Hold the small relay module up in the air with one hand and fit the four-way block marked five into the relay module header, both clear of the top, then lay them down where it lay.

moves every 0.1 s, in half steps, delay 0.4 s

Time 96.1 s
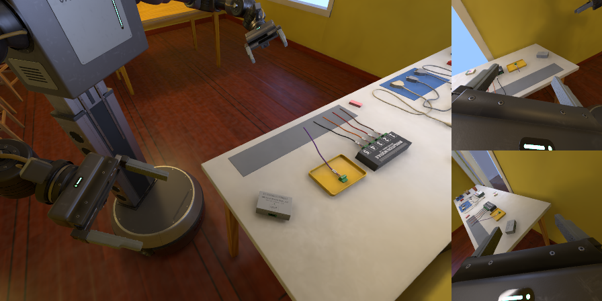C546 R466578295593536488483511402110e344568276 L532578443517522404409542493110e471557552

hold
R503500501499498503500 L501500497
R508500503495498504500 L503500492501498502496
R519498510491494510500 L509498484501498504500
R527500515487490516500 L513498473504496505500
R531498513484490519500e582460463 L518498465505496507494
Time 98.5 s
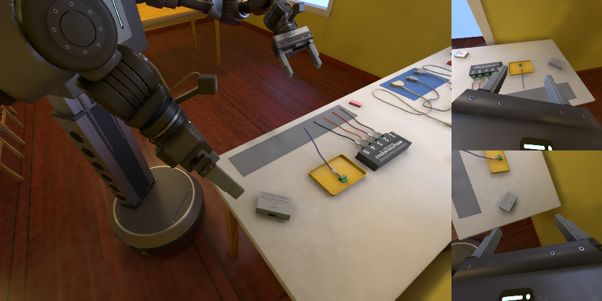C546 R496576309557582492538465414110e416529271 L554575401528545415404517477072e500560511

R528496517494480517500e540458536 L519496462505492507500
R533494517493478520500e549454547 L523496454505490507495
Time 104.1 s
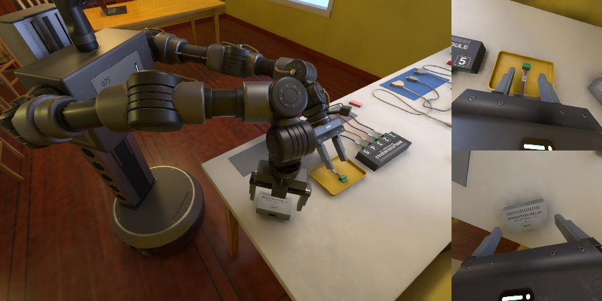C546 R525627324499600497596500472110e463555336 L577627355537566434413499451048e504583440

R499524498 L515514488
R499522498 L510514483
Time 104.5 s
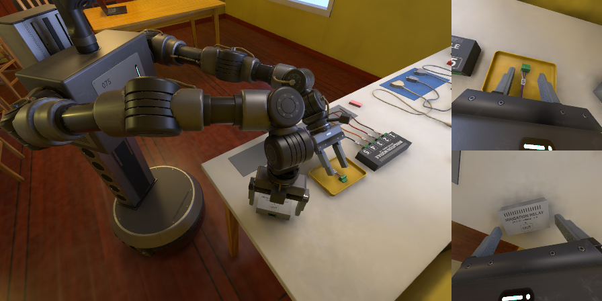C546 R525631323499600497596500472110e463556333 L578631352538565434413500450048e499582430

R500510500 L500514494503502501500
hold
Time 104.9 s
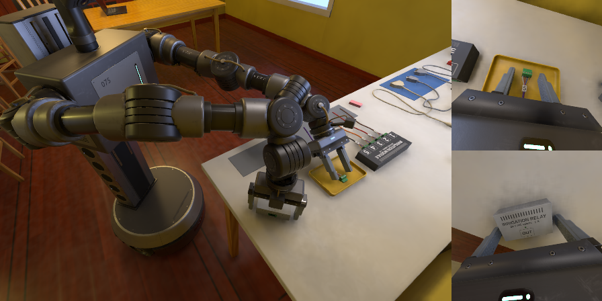C546 R525636322499600497596500472110e463558331 L580633349538565434413500450048e496585426

R500500500500500500460 L500502500500500500460
R500500500500500500460 L500500500500500500460
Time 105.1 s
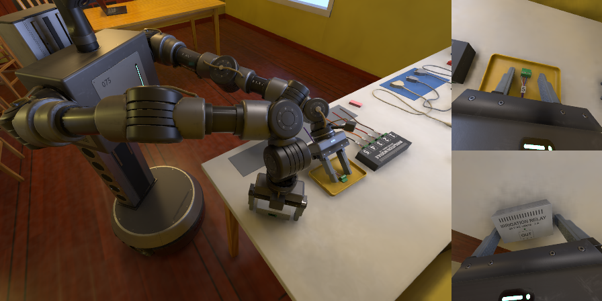C546 R525637322499600497596500472110e463558331 L580634348537566434413500451048e495587425

R500500500500500500460
R500500500500498500460 L500500500500500500465
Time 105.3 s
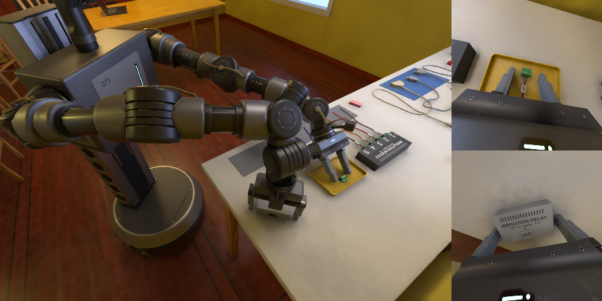C546 R524637322499600497596500472110e463558330 L580634348537566434413500451048e495587425

R500500500500498500490
R500500500500500500490
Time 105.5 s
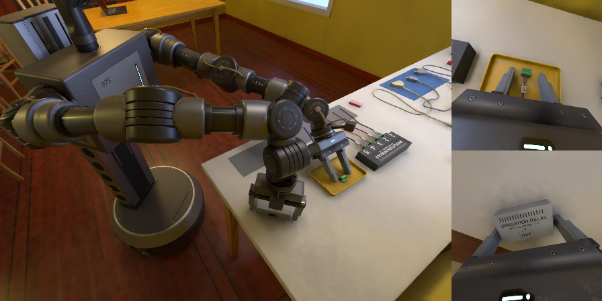C546 R525637322499600497596500472099e463558330 L580634348537566434413500451042e495587425

R500500500500502500490
hold
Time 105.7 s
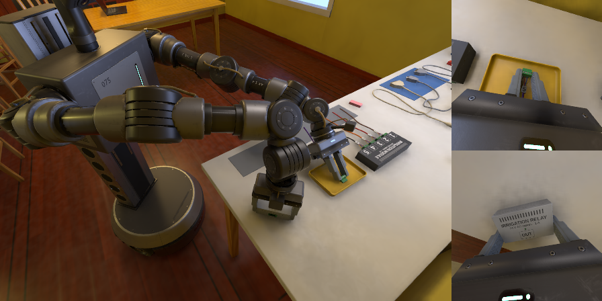C546 R525637322499600497596500472090e463558330 L580634348537566434413500451019e495588425

hold
hold
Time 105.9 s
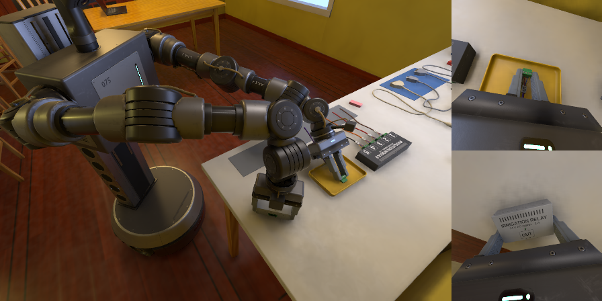C546 R525637322499600497596500473090e463558330 L580634348537566434413500451019e495588425

hold
R500490500 L500498500
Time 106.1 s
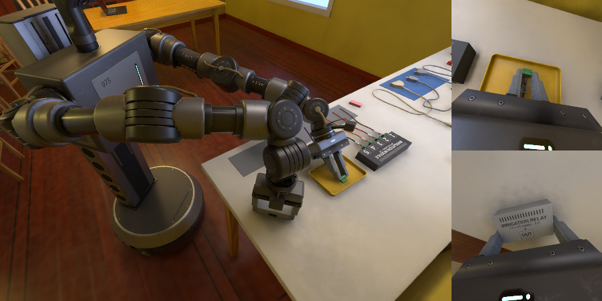C546 R525637322499600497596500472090e463558330 L580634348537566434413500451019e495588425

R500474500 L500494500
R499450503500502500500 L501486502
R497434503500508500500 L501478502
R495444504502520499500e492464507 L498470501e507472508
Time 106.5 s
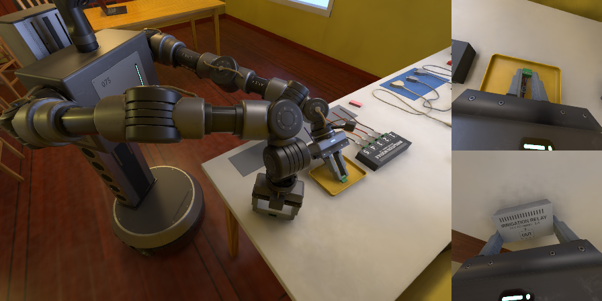C546 R525637322499600497596500472090e463558330 L580634348537566434413500451019e495588425

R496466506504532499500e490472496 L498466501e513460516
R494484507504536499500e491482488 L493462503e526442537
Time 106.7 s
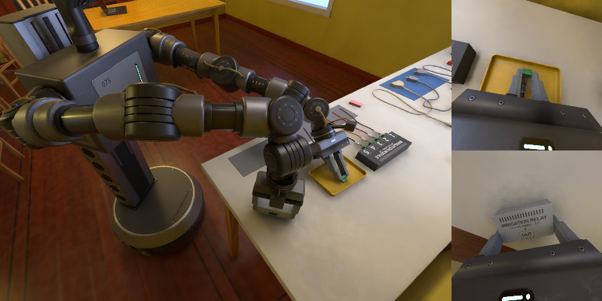C546 R525633322499600497596500472090e463557331 L580634348537566434413500451019e495587425

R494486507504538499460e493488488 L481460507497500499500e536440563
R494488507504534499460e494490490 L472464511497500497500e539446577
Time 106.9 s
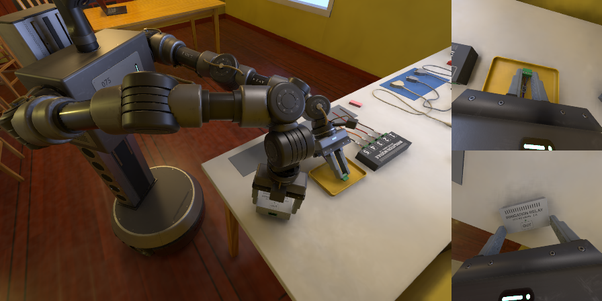C546 R524626322499600497595500468091e462554333 L580631348537566434413500451019e495586426

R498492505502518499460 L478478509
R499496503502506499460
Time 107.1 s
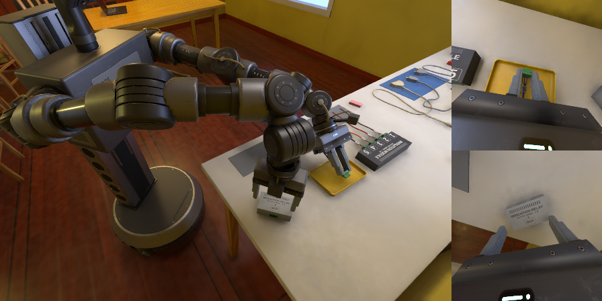C546 R524624323499600498590500457080e461550332 L580628348537566434413500451019e497582427

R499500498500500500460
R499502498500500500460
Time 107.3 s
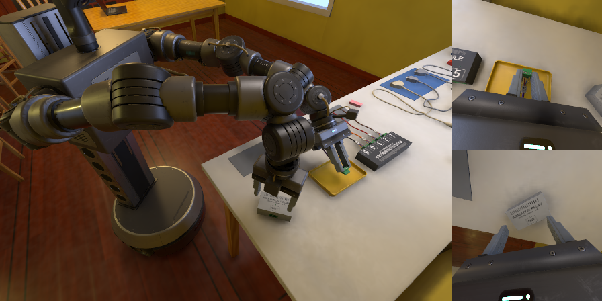C546 R523622324500600500583500445076e460549331 L578624349538564434413500450019e500575433

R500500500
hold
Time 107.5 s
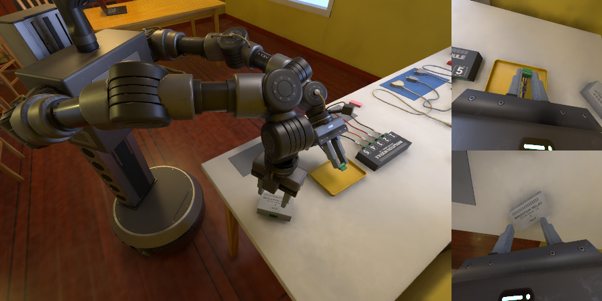C546 R523622324500600500581500441047e460548330 L576622350538564433413501451019e503572440

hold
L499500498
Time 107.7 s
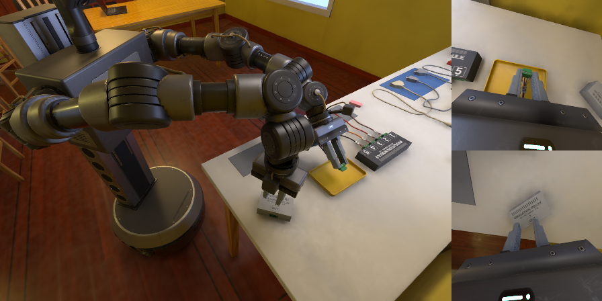C546 R523622324500600500581500441019e460548330 L576622350538564433413500451019e503571440

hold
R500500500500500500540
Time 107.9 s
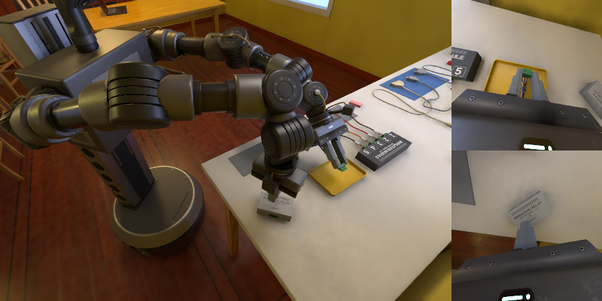C546 R523622324500600501580500441000e460548330 L576622350538564433413500451019e503571440

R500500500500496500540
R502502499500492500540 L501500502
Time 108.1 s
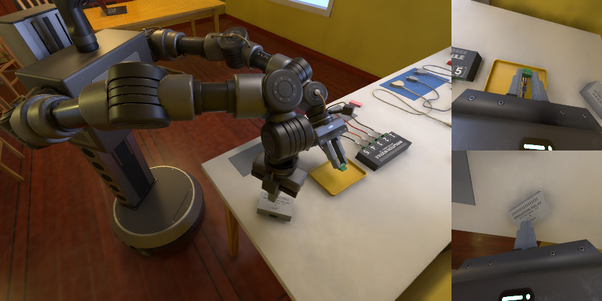C546 R523622324500600501580500441000e460548330 L576622350538564433413500451019e503571440

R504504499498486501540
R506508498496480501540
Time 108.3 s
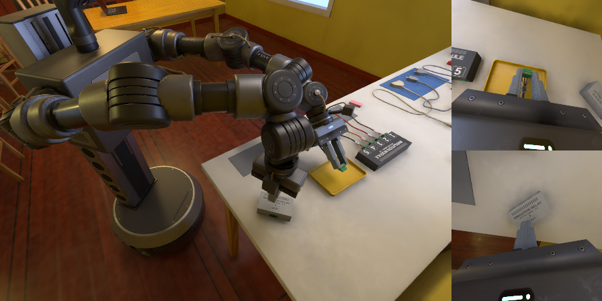C546 R523622324500600501580500441000e460548330 L576622350538564433413500451019e503572440

R506510500496474501540
R508512499496472501540
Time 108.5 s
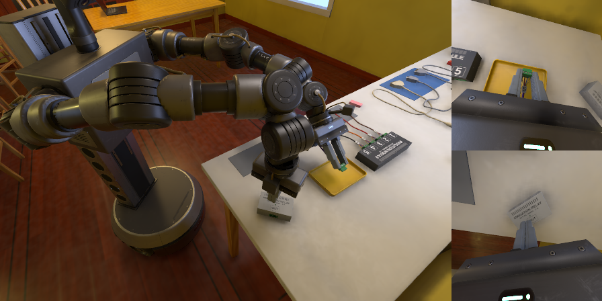C546 R523622324500600501582500442007e460548330 L576622350538564433413500451019e503572440

R507512497498472501540
R506510498498476501533
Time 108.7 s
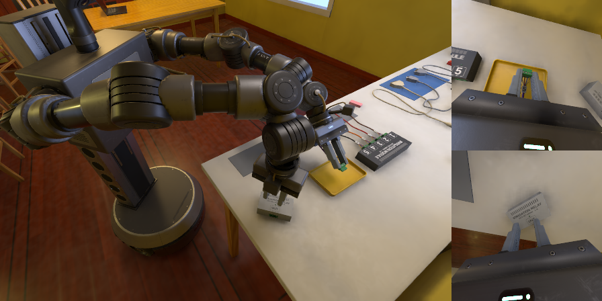C546 R524622324500600500585500447036e460549331 L576622350538564433413500451019e503572440

R504506499498482501500
R502504499498490501509
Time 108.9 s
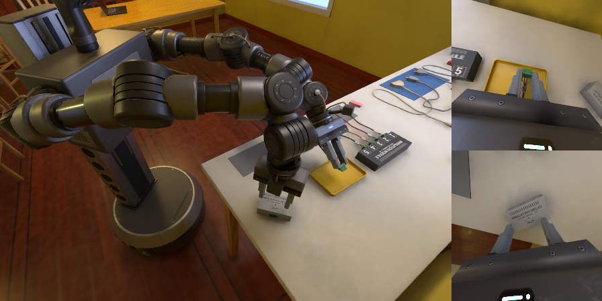C546 R524623324499600498589500455065e461549333 L576622350538564433413500451019e503572440

hold
hold
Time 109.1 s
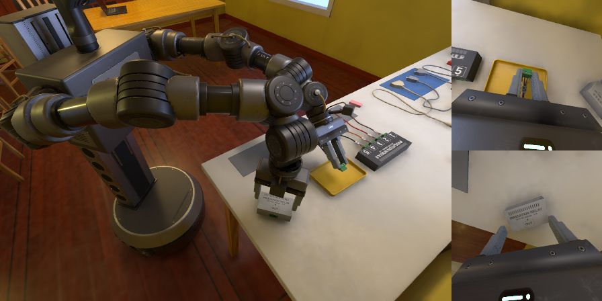C546 R525625323499600498593500464094e461550334 L576622350538564433413500451019e503572440

R500506500
R500514500
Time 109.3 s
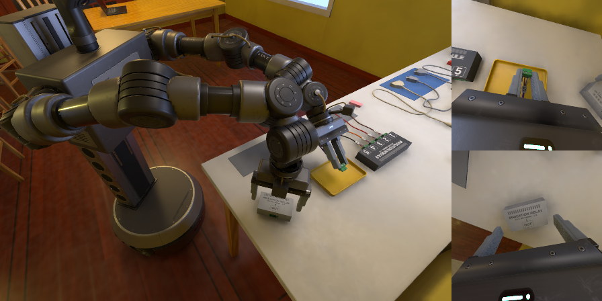C546 R525625323498600497595500470110e462550335 L576622350538564433413500451019e503572440

R499528498
R499538498
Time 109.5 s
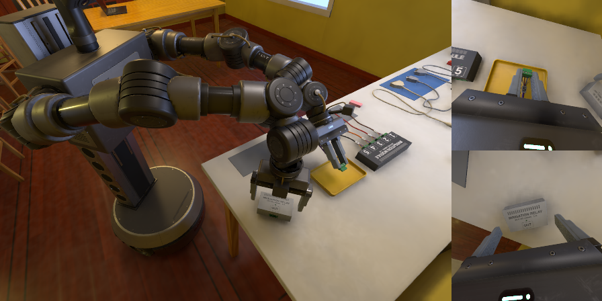C546 R526626323498600497596500470110e462551335 L576622350538564433413500451019e503572440

R499538498
R500530500
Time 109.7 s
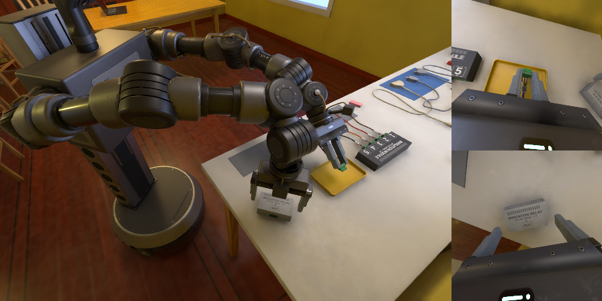C546 R526626323499600497595500470110e462551335 L576622350538564433413500451019e503572440

R500520500
R498514501
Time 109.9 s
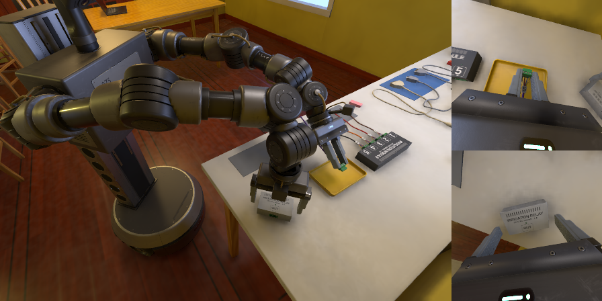C546 R526630323498600497595500470110e462552334 L576622350538564433413500451019e503572440

R500508500
hold
